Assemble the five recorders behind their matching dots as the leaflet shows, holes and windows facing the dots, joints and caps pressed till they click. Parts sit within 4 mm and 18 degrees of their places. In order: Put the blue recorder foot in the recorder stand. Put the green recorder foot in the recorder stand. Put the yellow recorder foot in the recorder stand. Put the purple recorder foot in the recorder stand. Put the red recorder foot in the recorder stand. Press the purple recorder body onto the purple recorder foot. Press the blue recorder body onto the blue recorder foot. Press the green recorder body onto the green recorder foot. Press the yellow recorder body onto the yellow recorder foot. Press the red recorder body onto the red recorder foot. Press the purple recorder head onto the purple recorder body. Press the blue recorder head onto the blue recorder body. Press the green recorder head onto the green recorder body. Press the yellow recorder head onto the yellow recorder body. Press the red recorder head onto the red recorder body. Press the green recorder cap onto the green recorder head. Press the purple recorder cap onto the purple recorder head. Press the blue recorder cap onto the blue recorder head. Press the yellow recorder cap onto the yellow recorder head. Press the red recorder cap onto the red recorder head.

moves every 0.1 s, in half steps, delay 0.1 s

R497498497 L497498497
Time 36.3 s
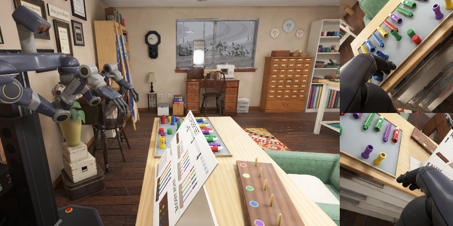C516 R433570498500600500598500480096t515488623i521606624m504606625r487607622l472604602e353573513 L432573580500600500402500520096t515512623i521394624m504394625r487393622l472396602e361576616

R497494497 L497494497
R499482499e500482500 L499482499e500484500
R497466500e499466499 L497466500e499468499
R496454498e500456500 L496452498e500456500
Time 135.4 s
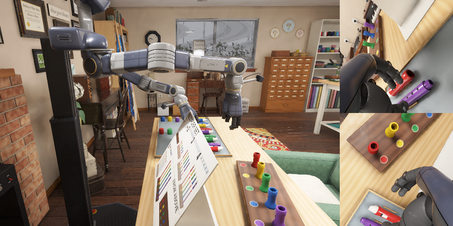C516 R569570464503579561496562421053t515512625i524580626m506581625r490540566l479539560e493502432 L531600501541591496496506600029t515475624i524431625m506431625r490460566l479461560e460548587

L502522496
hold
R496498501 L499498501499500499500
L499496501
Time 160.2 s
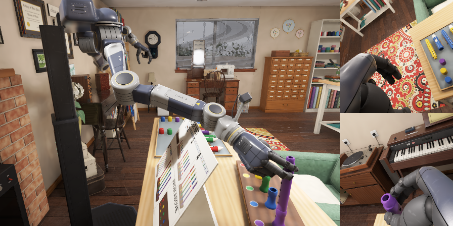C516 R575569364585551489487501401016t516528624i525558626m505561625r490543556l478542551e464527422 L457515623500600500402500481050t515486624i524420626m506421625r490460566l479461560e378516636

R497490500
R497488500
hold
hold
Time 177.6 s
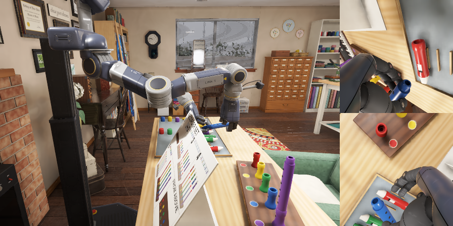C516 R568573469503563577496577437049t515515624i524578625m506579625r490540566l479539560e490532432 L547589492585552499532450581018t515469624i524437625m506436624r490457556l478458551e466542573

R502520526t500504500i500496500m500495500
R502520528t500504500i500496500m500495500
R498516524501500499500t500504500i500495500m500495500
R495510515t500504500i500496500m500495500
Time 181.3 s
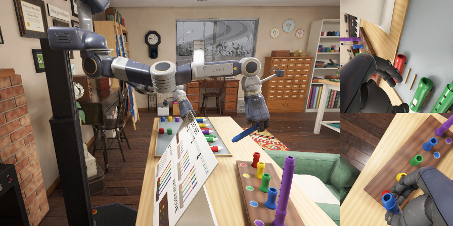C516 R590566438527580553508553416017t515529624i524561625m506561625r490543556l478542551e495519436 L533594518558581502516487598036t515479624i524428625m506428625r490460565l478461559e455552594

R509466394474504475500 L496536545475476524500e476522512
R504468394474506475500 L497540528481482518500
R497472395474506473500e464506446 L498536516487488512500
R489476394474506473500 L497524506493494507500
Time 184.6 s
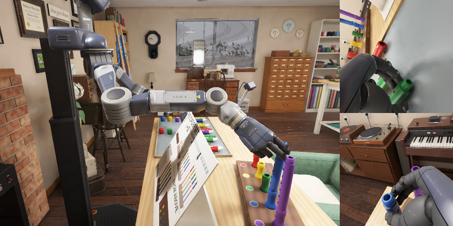C516 R580567384574567510512502401017t515529624i524561625m506561625r490543556l478542551e460537405 L533615526543590494498507600029t515475624i523431625m506431625r490460566l479461560e446562593

R496496501
hold
L497498503
hold
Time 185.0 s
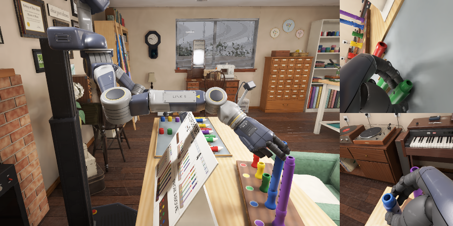C516 R580567384574566510512502401017t515529624i524561625m505561625r490543556l478542551e460537405 L532615526543590494498507600029t515475624i523431625m506431625r490460566l479461560e446563593

hold
R490502501499500496500t503529489i498487495m500485492 Lt500496500i500505500m500505500
R484506504499500490500i498486495m500484492 L497500500
R487510504t503530488 L497502500t500496500i500505500m500505500
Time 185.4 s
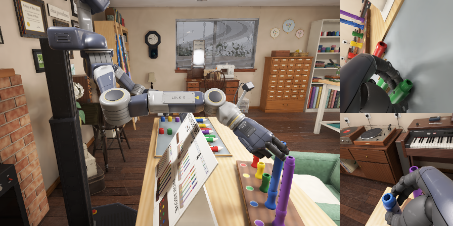C516 R579567384575565510512501401016t515529624i524561625m506561625r490543556l478542551e459537405 L532615526543590494498507600025t515473624i523434625m506434625r490460566l479461560e446563593

R494512503 Lt500496500i500505500m500505500
R499514501 Lt500501500i500505500m500501500
R499518501 L497498503t501490497i499505498m500505497r500500499l500500499
R499522501 Lt503477492i499509496m499510495r500500497l500500497
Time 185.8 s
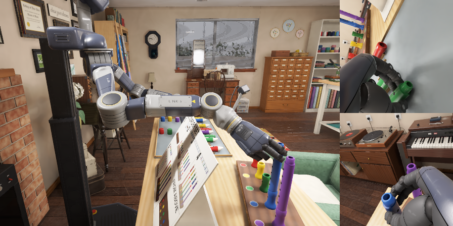C516 R578568384577563510512500401016t517529624i525561625m506561625r490543556l478542551e457540405 L532615526543590494498507600021t514473625i524438626m506437626r490460566l479461560e446563593

R500524500 L500496500t504468488i498513495m499513494l501500497
L501490499t504470488r500500497l501499497
R499520501t500529488 L501482499t502478493i498510497m500510496r500500497l501499497
R499512501 L500468500t502480494r500500497
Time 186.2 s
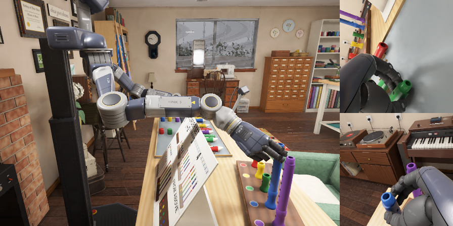C516 R579569384578562510513500401016t517529624i525561625m506561625r490543556l478542551e457541405 L532614527543590494498507600017t515470624i523437625m506437625r490460563l479460556e446562593

R499504501 L500454500r500500497l500500498
R497498503 L500440500t502480493i499510497r500500497l500500498e511480520
R496492501 L497436500e514476520
R496488501500500500500 L497446500r500499498l500499498
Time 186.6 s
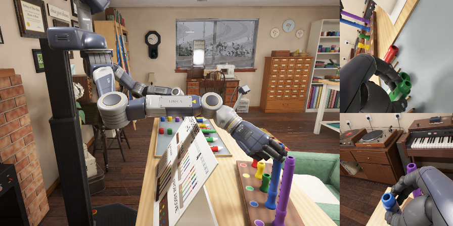C516 R579568384577563510512500401016t516529624i525561625m506561625r490543556l478542551e457541405 L532603526543590494498507600018t515470624i523438625m507437625r491460559l479460553e447560596

R497486503 L496460501
R497488503 L497476503
Lr499499499l500499499
hold
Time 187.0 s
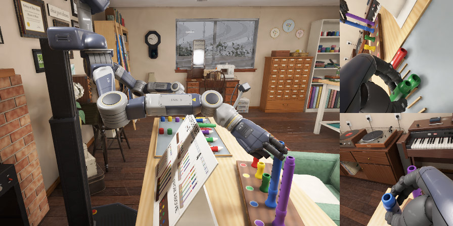C516 R579567384577563510512500401016t516529624i525561625m506561625r490543556l478542551e457540405 L532596526543590494498507600018t515470624i524438625m507437625r491459557l479459552e449557598

hold
R496498501 Lr500499499
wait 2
L497500503
hold
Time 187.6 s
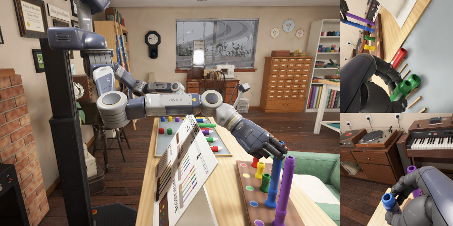C516 R578567384577563510512500401016t515529624i525561625m506561625r490543556l478542551e457540405 L532596526543590494498507600018t515470624i524438625m507437625r490458556l478458551e449557598

Rt502529489
hold
L497498500
R497500503t501515496i498493498m500492497 L499492496503502497500
R497508503t500500499i500499500m500499500e504498502 L502480490507506493500
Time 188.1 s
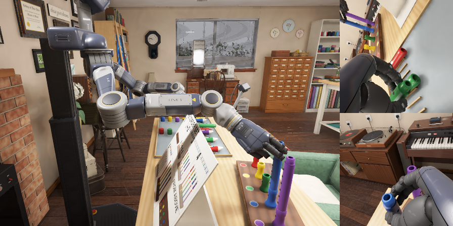C516 R578567384577563510512500401016t516529624i525561625m506561625r490543556l478542551e457540405 L532597526543590494498507600018t515470624i524438625m507437625r490458556l478458551e449557598

R497510500t500499500i500501500m500501500 L506476477512510489500
R496502498t500498500i500503500m500503500 L512480461519516482500
R496498501t500498500i500504500m500504500 L515486449523520478500
R496496501t500494500i500508500m500509500r500499502l500499501 L518488444525524474500
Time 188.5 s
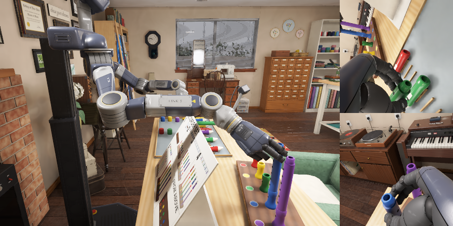C516 R578568384577563510512500401022t516526624i524564625m506563625r490543556l478542551e457540405 L535592520552586500508495600018t515470624i524438625m507437625r490458556l478458551e454553595

R487484501t500486500i500515500m500516500r500498506l501497503 L520490442526526472500t502478493r500499500
R475462499t500488500i499514500m500514500r500499504l500499504 L518492441526524469500t502477492i498511496m499511496
R463448508501500501500r500499503l500499503 L517494442523524469500t503474490i498513496m499513495e529474458
R456446526506498506500r500499505l501499505e475476480 L518494444522526468500t503471489i498514495m499514494e525476457
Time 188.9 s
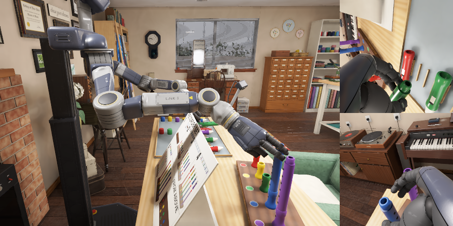C516 R575563384577563510512501401050t515514624i524579625m506579626r490541560l478540554e454540403 L541590506569572504523473593018t515470624i524438625m507437625r490457556l478458551e461547586

R462460553512496513500e490470484 L517494448520524469500e519482457
R476482582521494524500r500501503l501500504e518470496 L515496452516520473500e514486459
R489500599528492532500r500500502e542472507 L514498462512516478500t503471488
R498508605529490533500e553474515 L511498471507510485500
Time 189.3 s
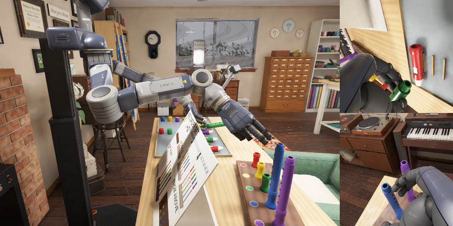C516 R568557397568571520514514402053t515512624i524581625m506581626r490541565l479539559e452534400 L545589495583555500530454583017t515470624i524438625m507437625r490457556l478458551e466543577

R499510603529490533500t500501500e559476521 L507498482503506492500
R499512603529490533500e562480527
R498512602529490533500e562484532
R501514602529490533500e563486539 L496496501
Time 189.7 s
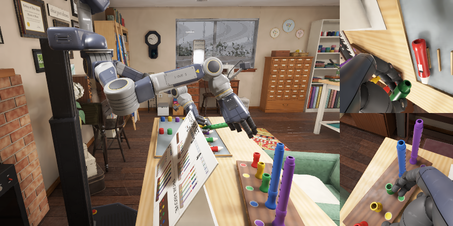C516 R568561420547578541514539409053t515513624i524581625m506581626r490540566l479539560e464529404 L547589491586551498531450581017t515469624i524438625m507437625r490457556l478458551e467542573

R502514600529492533500e560490545 L496498501
R501518599528492532500e560496551
R501520599528492532500e558494555
R501520599529492530500
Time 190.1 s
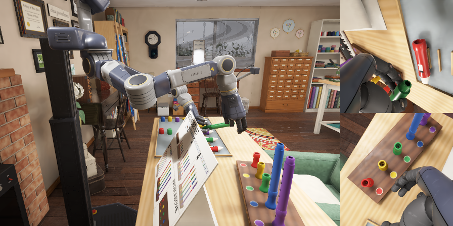C516 R568565443525576560507561421053t515513624i524581625m506581626r490540566l479539560e477527413 L547589491586551498531451581017t515469624i524438625m507437625r490457556l478458551e467542573

R501518593528492529500
R500520583523492527500
R499520568517494520500
R498518549510498510500
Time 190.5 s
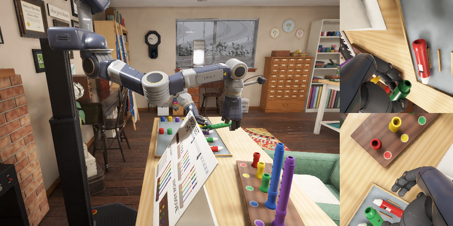C516 R568569463505566575497575434053t515513624i524581625m506581626r490540566l479539560e488527427 L547589491586551498531451581017t515469624i524438625m507437625r490457556l478458551e467542573

R497512531
hold
hold
hold
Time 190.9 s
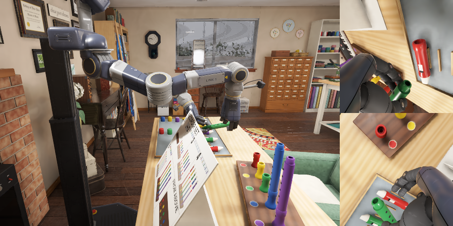C516 R568572468504564577495577437053t515513624i524581625m506581626r490540566l479539560e491528431 L547589491586551498531451581017t515469624i524438625m507437625r490457556l478458551e467542573

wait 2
R497500503
R497500503
R497500503
hold
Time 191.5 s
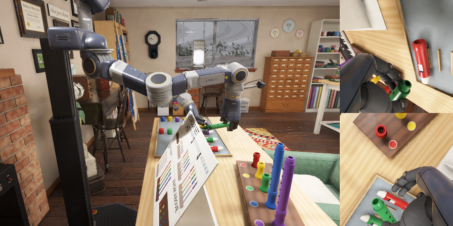C516 R569572469504564577495577437053t515513624i524581625m506581626r490540566l479539560e491528431 L547589491586551498531451581017t515469624i524438625m507437625r490457556l478458551e467542573

hold
R498508513503498500500t500504500i500496500m500495500
R500520523t500505500i500495500
R499524528501498499500i500495500m500495500
R499522528501498499500t500504500i500495500m500495500
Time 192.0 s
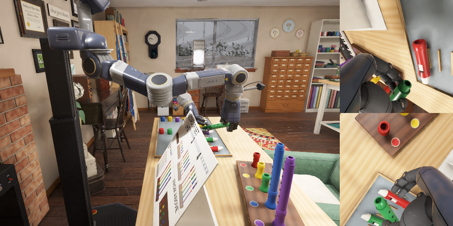C516 R569574471503562578495578438046t515516624i524577625m506577626r490540566l479539560e491529433 L547589491586551498531451581017t515469624i524438625m507437625r490457556l478458551e467542573

R498516524t499504500i500495500m500495500
R497512517i500495500m500494500
R497506511t500504500i500495500m500494500
R496502507t500504500i500495500m500494500
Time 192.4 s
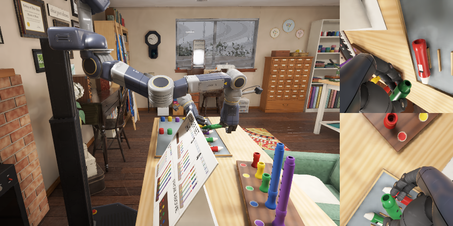C516 R569579476502562579496579438035t515520624i524571625m506571626r490540566l479539560e492532435 L547589491586551498531451581017t515469624i524438625m507437625r490457556l478458551e467542573

R496500504t500504500i500495500m500494500
Rt500504500i500495500m500494500
R497498503t500504500i500495500m500494500
Rt500505500i500495500m500499500
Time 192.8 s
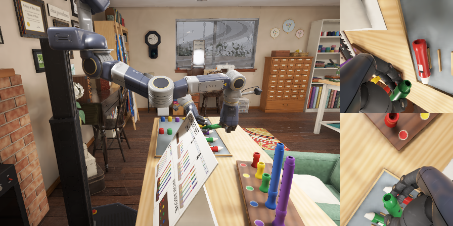C516 R569579477502562578496578438024t515525624i524565625m506563626r490540566l479539560e492532436 L547589491586551498531451581017t515469624i524438625m507437625r490457556l478458551e467542573

Rt500499500i500495500m500500499
Rt500499500i500494500
Rt500508498i499497499m500494498l500500499 Lt502478492i498511496m499511495
Rt502520495i499494497m500490497r500500497l500500498 Lt500493498i499504499m500504499
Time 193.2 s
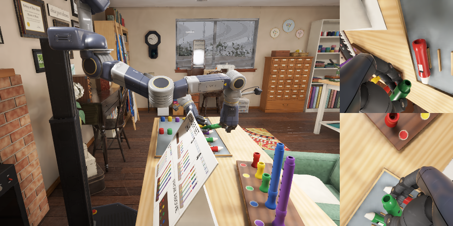C516 R569579477502562578496578438021t515525625i524560626m506562625r490540566l479539560e492532436 L547589491586551498531451581017t515469624i524437625m507437625r490457556l478458551e467542573

Rt502522494i499494497l500500497 L496500501t500501500i500499500m500499500
Ri499493497m499491496r500500497 L494500503t500502500i500498500m500498500
Ri498492497m499490495r500500497l501500497 Lt500502500i500497500m500497500
Rm499489495r500500497 L493498504t500503500i500496500m500496500
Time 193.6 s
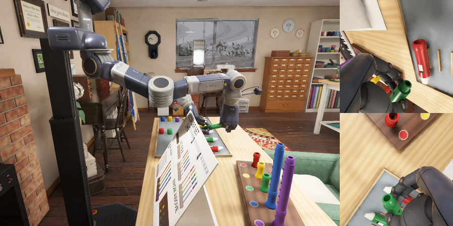C516 R569579477502562578496578438017t515528624i524560625m507561626r490540563l479539557e492532436 L547589491586551498531451581022t515472624i524436625m506436626r490457556l478458551e466542573

R499496499t502520494r500500497l501501498 L490498504t500507500i500493500m500493500r500502503l500502504
R509488486499502499500i499491497r500500497l500500498e506480503 L477502511t500505500r500503504l500501503
R518480469494502494500t502521494l500500498 L463506525r500502507l501502506
R521472450486502488500t502522493r499501498l500500498 L454508553497498503500l501501504
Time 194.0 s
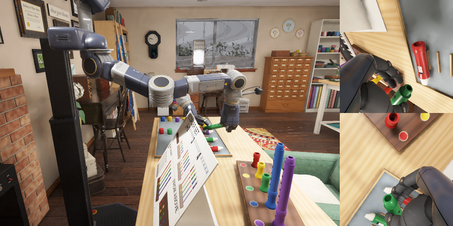C516 R571579475503562578496578438017t515528624i523560625m506561625r491540560l479540554e492530436 L545589492586551498531450581034t515478624i524429625m506429626r490459559l478460554e466543576

R523464434479506481500m499489495l500501498 L456506581494494506500r500500504l500501504
R521460421474508475500m499488495r500501499 L467506604489490508500r500500502l500500502
R522458413471508475500t502523493i498490497r500501499l500501499 L478504618484488510500r500500502e444524589
R522460410471506475500t502523492i498490496r500501499l500501499 L483502624484486510500
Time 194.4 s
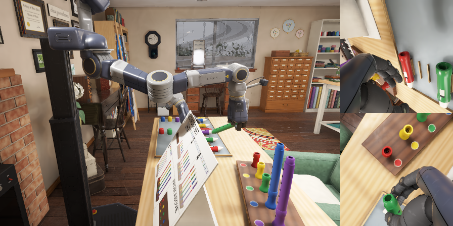C516 R577572461514572568503568427017t515528624i524560625m506561625r490541557l479540552e491526430 L536591509584554499529456585036t515479624i524428625m506428626r490460565l478461559e458550592

R520460411472506474500m500487494e481478463 L489502624486486511500l500500501
R519462410472508474500e480480464 L492504624483488511500
R517462408471508473500t502524492i498489496r500502499e479486467 L492504624483486511500
R517464408471508473500t502525491e481490471 L492502627484486510500
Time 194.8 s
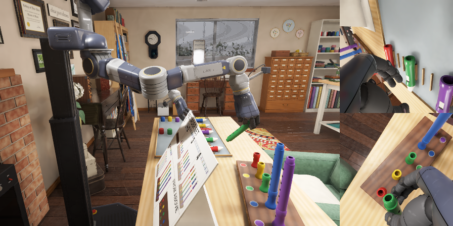C516 R582564439532581550510549414017t515528624i524560625m507561625r490541557l478541551e486522422 L534592536580560500524469592036t515479624i524428625m506428626r490460566l478461560e443554609

R517468408472508474500m498486494e482492476 L493502626483486508500
R517472408471508475500e481498480 L493504626483486508500
R519480410471508475500e485500484 L493506623483486508500
R516498418474506475500e485506484 L493508623483486508500
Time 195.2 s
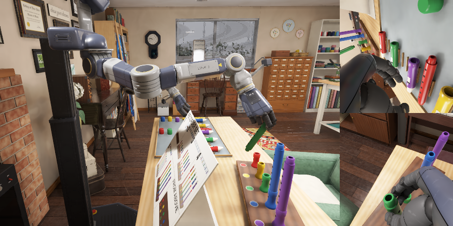C516 R587557418550582529513527404017t515529624i523560625m505561625r490543556l478541551e481520415 L533593563576566500515483597036t515479624i524428625m506428626r490460566l478461560e430557617

R513516432478506480500 L495510624483488508500
R506528461488504487500 L495512624481488507500
R502532484494502494500 L493516620481486507500
R499520496 L494526606484488507500e504490507
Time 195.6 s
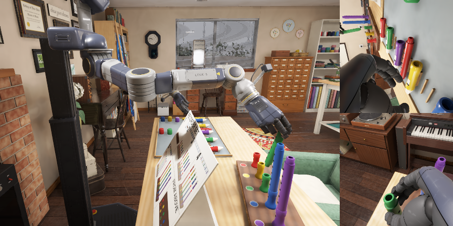C516 R591560403562577515512509401017t515529624i523560625m505561625r490543556l478541551e478523413 L532596590572570497506497600036t515479624i524428625m506428626r490460566l478461560e423559620

L495532588487490504500e513488505
R496498501 L496534556
L497532528499498501500
L496520510
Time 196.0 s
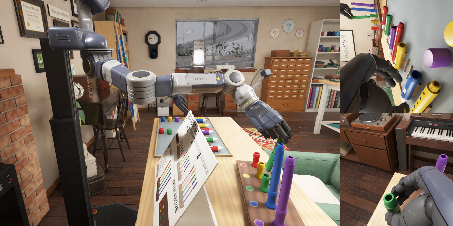C516 R592562402563577514511508401017t515529624i523560625m505561625r490543556l478541551e478524413 L531603609570571495499507600036t515479624i524428625m506428626r490460566l478461560e424557620

L497506503
hold
Rt501525491m501486493
L497500500t500497500i500503500m500503500
